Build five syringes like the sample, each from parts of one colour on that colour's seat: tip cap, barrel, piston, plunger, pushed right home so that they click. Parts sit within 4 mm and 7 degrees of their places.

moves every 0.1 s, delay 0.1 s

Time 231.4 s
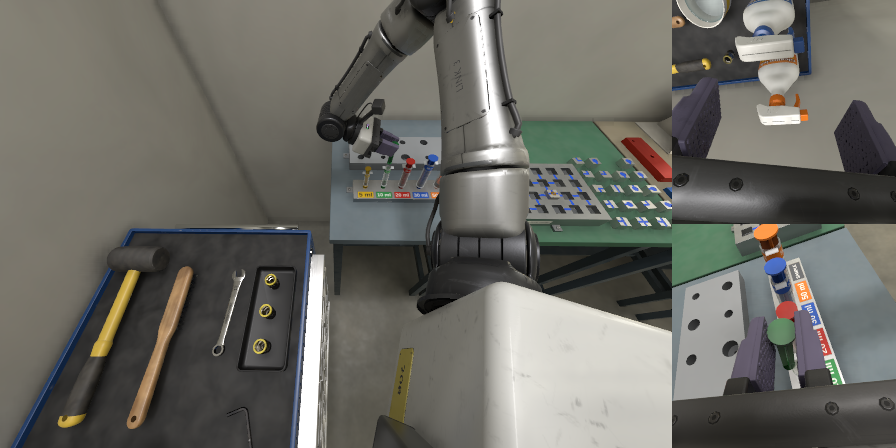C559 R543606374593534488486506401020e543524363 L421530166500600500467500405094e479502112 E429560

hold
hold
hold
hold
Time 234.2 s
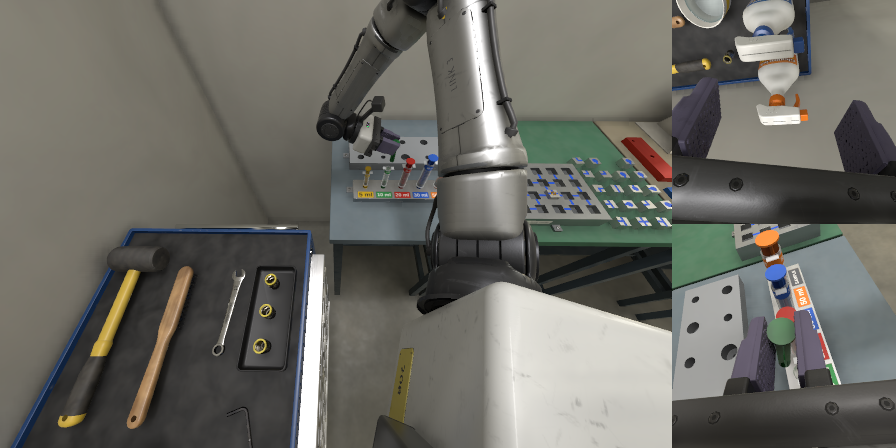C559 R543604374594532487486503401020e539521360 L421530166500600500467500405094e479502112 E429560

R499501500501500513500
R498502500502500514500
R498503500502500515500
R498503500502500515500
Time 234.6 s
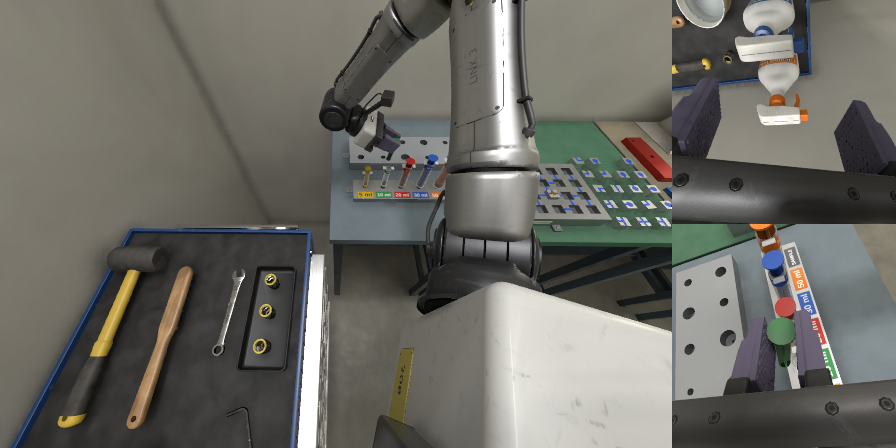C559 R542604374587549488485503401020e548517359 L421530166500600500467500405094e479502112 E429560

R497503500502500515500e522492493
R497502500502500515500
R498501500502500513500
R499501500501500510500
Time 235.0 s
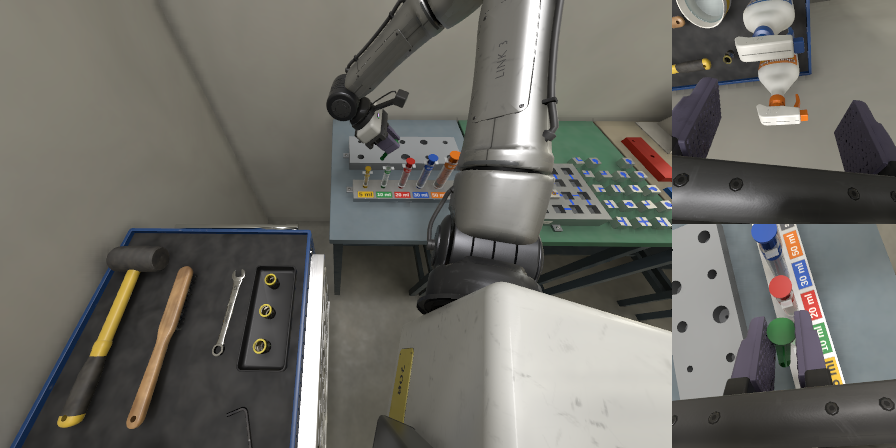C559 R541605374573567490485502401020e558514356 L421530166500600500467500405094e479502112 E429560

R499501500
hold
R499500500500500500500
R500500500
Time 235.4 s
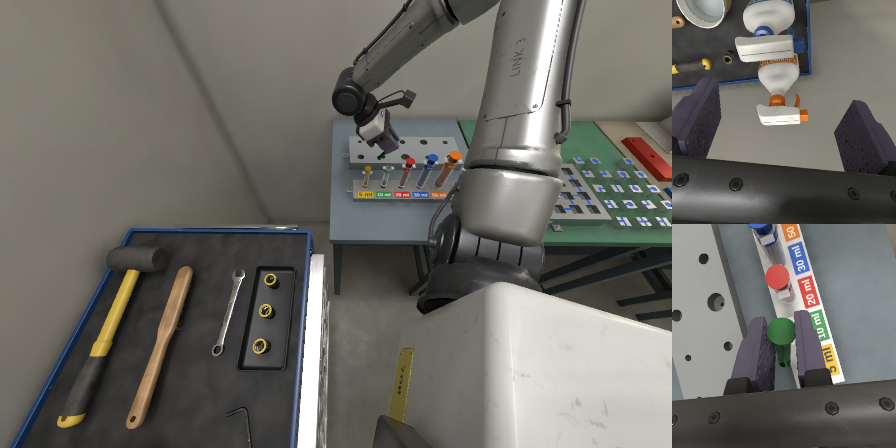C559 R541605374567574491484502401020e562513355 L421530166500600500467500405094e479502112 E429560

hold
R500504500
R500507501
R500508501
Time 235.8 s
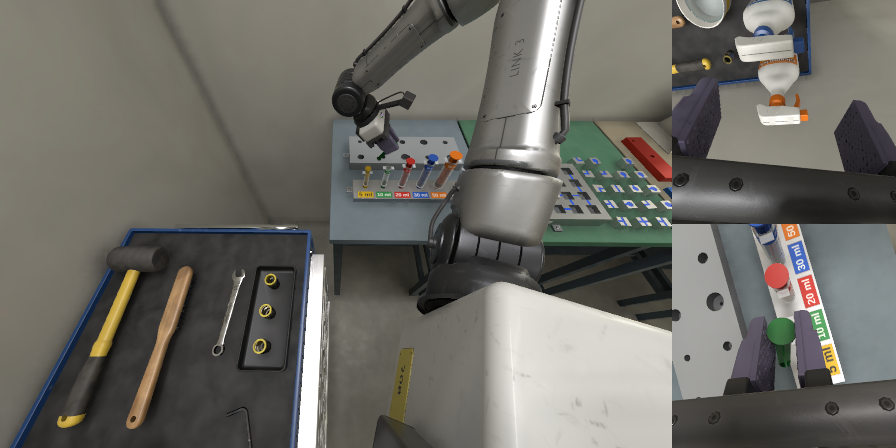C559 R541606374567574491484502401020e562514355 L421530166500600500467500405094e479502112 E429560

R500507500
hold
R500501500
hold
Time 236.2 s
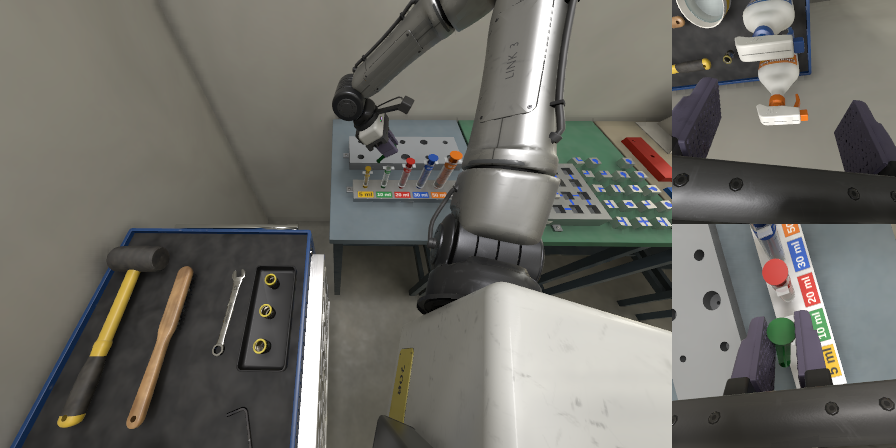C559 R541609375567574491484502401020e562515357 L421530166500600500467500405094e479502112 E429560

hold
R500508500
R500517499
R500525498
R499527498e493517512
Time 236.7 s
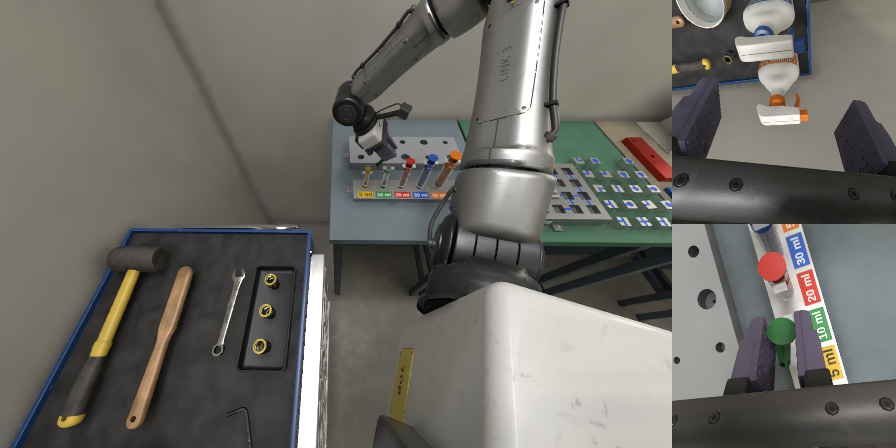C559 R541614374567574491484502401020e561518358 L421530166500600500467500405094e479502112 E429560

R499521499
R500512500
R500506500
hold
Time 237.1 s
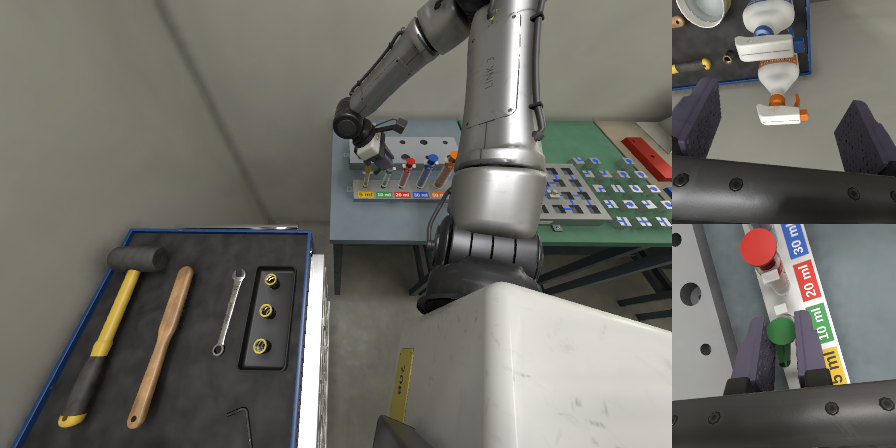C559 R541622374567574491484502401020e559524362 L421530166500600500467500405094e479502112 E429560

hold
hold
R499492501
R499484502
R499476502
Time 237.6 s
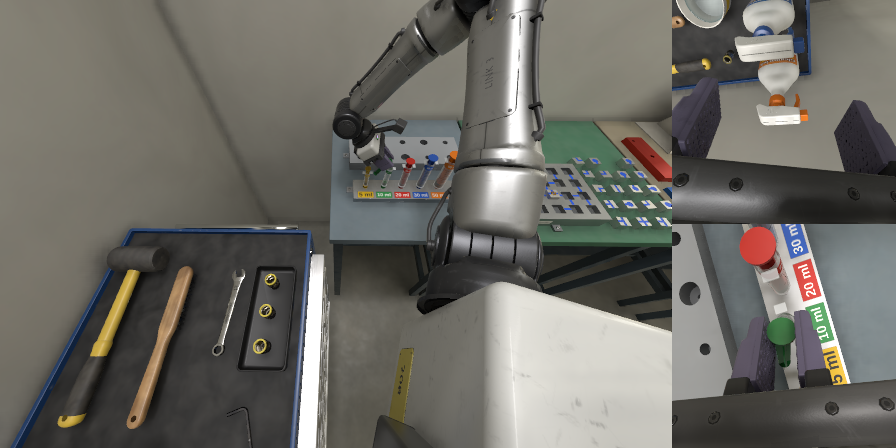C559 R540621374567574491484502401020e559523362 L421530166500600500467500405094e479502112 E429560

R500471500
R500473500499501498500
R501481499498503496500
R501490499495504492500
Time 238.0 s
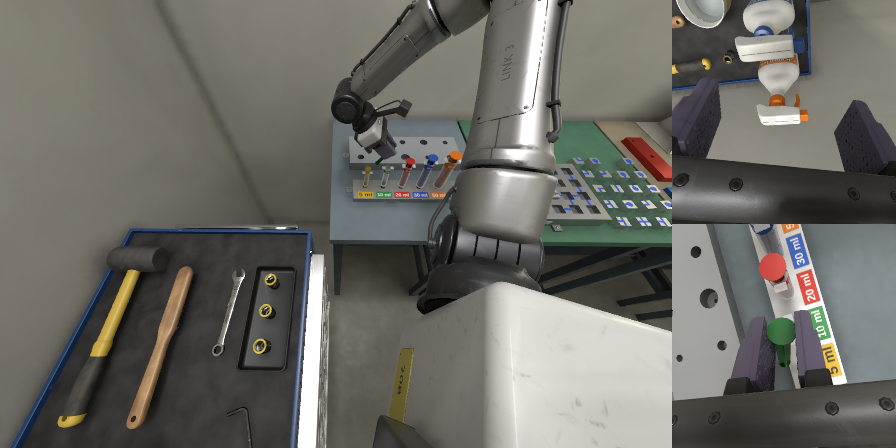C559 R540609375568573490484502401020e561516357 L421530166500600500467500405094e479502112 E429560

R502495499493506488500e482506506
R502498498491507487500
R502498498491506487500
R503498498491505488500
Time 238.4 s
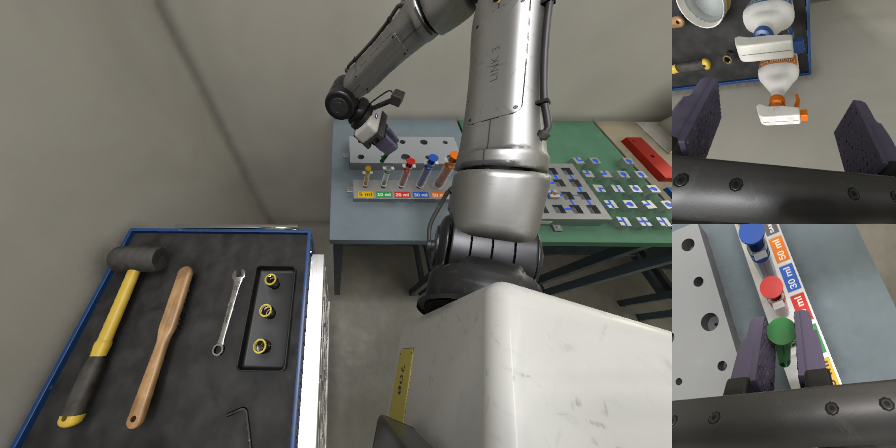C559 R541606374576561478476495403020e555518359 L421530166500600500467500405094e479502112 E429560

R502498498491505488500
R501499499492505490500e483509506
R501501499494503493500e483505503
R501501500497501497500
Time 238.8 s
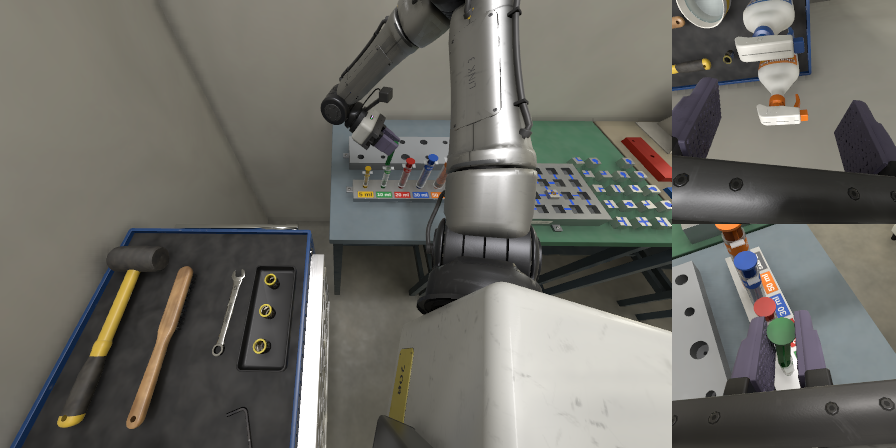C559 R542606373583543465467488407020e549523363 L421530166500600500467500405094e479502112 E429560

hold
R500500500
hold
hold
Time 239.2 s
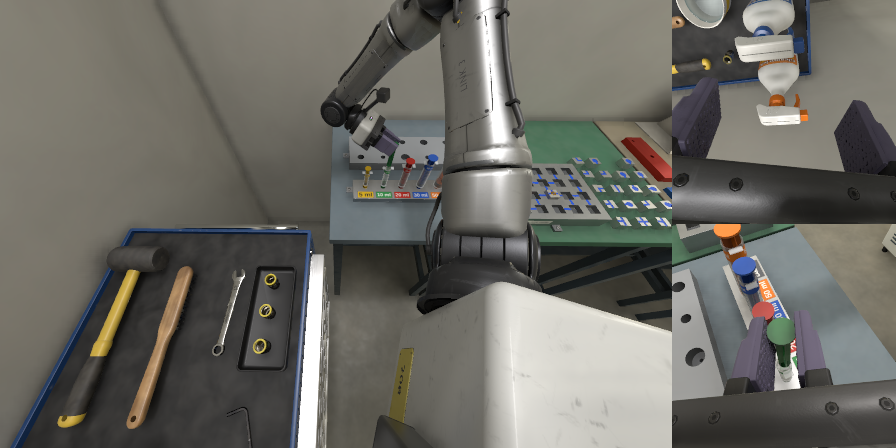C559 R542606373584540463465486407020e546524363 L421530166500600500467500405094e479502112 E429560

hold
R501504501
R501507501
R501508501
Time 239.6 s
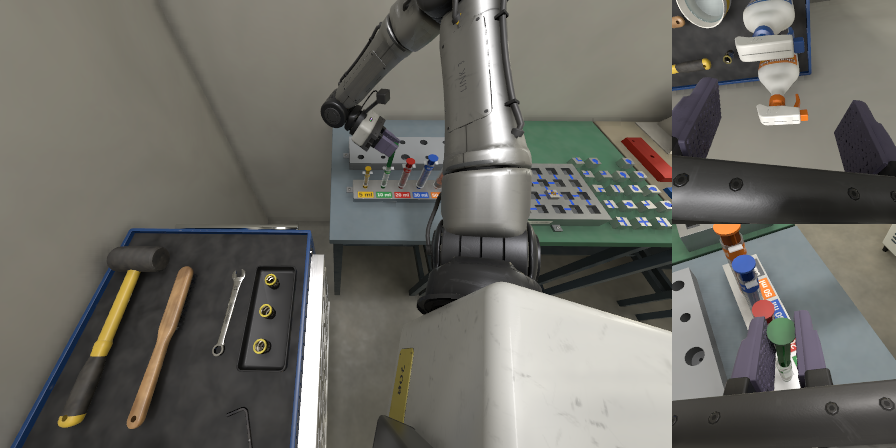C559 R542607373584540463465486407020e546524363 L421530166500600500467500405094e479502112 E429560

R500507500
R500506500
R500505500
R500503500
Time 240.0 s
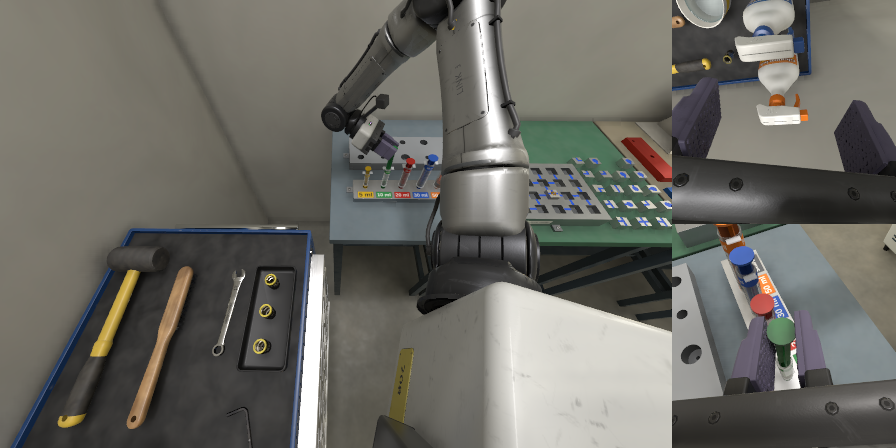C559 R542610373584540463465486407020e546527364 L421530166500600500467500405094e479502112 E429560

hold
hold
R500507500
R500514500
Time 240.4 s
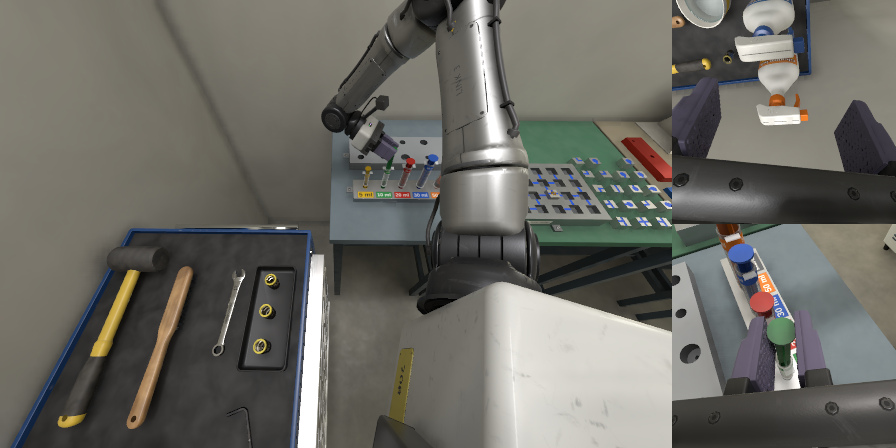C559 R542611373584540463465486407020e546527365 L421530166500600500467500405094e479502112 E429560

R500520499e494514506
R500521499
R500517499
R500510500
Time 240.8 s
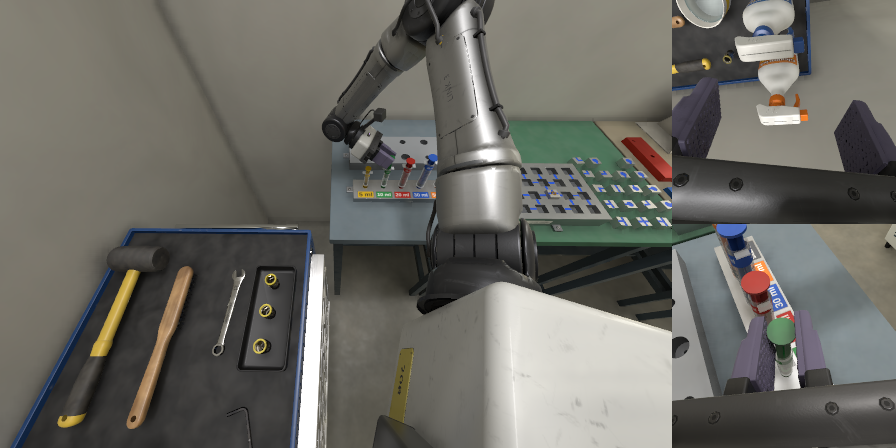C559 R542619373584540463465486407020e544533367 L421530166500600500467500405094e479502112 E429560

hold
R500501500
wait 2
R500500500500500500510
hold
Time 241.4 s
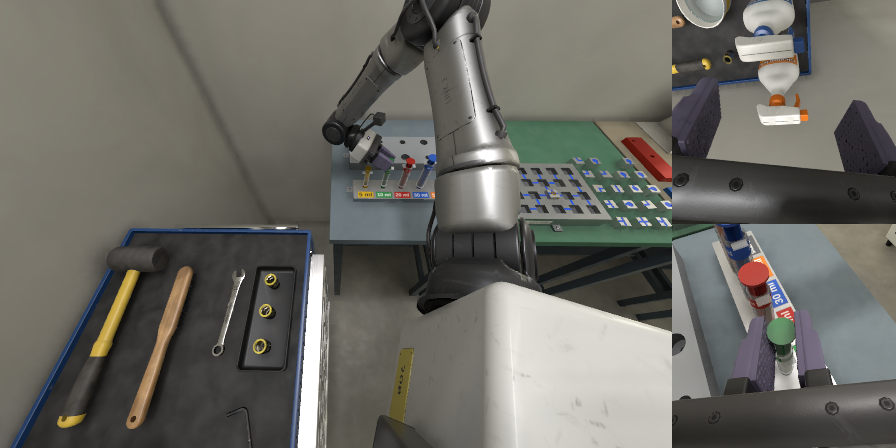C559 R542620373584540463465486407020e544535368 L421530166500600500467500405094e479502112 E429560

hold
hold
hold
hold
R497499501
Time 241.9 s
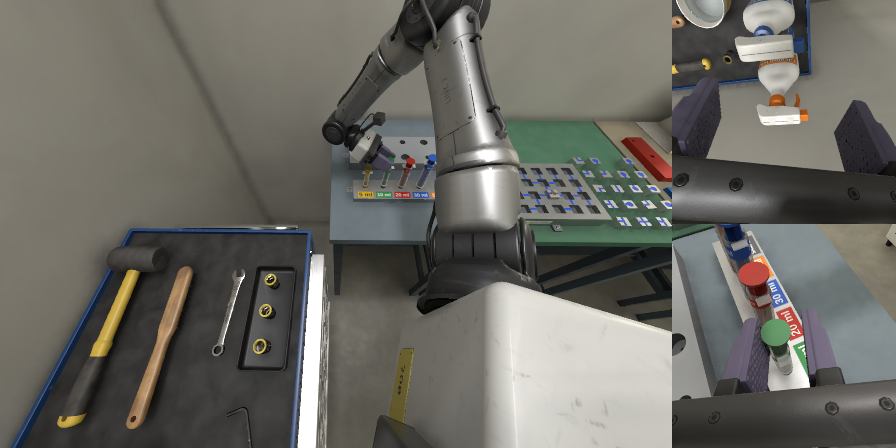C559 R542620373584540463465486407030e544535368 L421530166500600500467500405094e479502112 E429560

R491496503
R488494505501500501500
R489493504502501504500
R491495502505502510471
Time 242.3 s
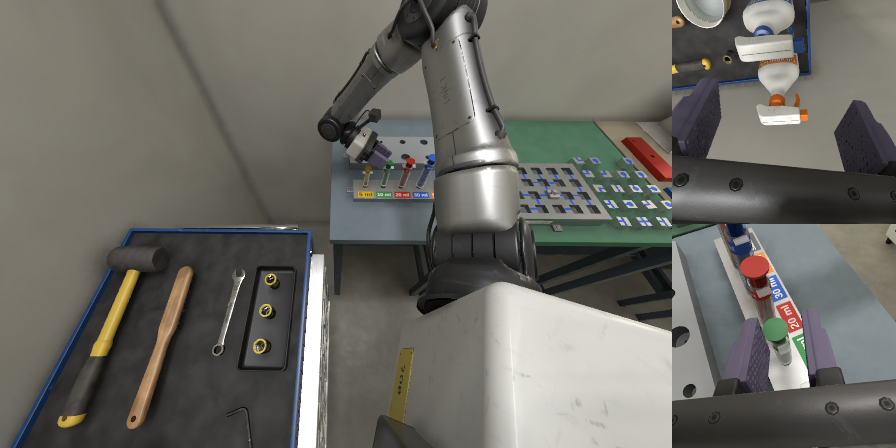C559 R538619375583541463465486407030e543535368 L421530166500600500467500405094e479502112 E429560

R492499500509503517500
R492502499512503523500e531480491
R491504498514503527500e534478488
R489505498515503528500e537479486
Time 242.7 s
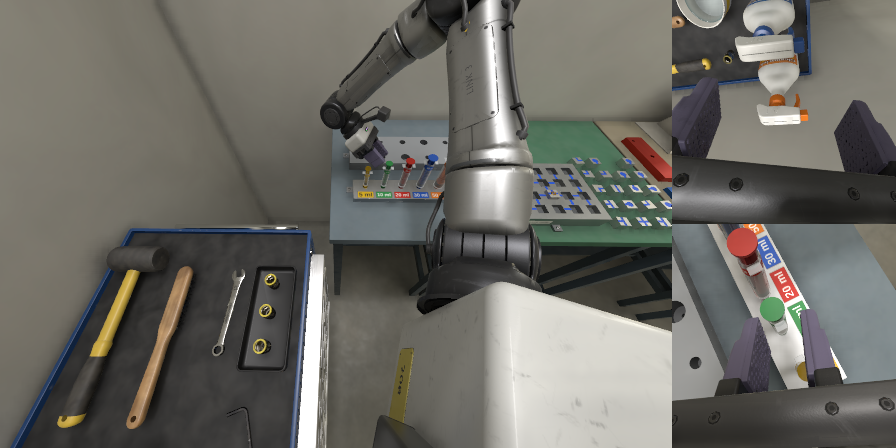C559 R535618375567567468465490407024e552529365 L421530166500600500467500405094e479502112 E429560

R489505499515502529500e537482485
R489504499514502529500e536483483
R488503499514502528500
R489504500514501526500
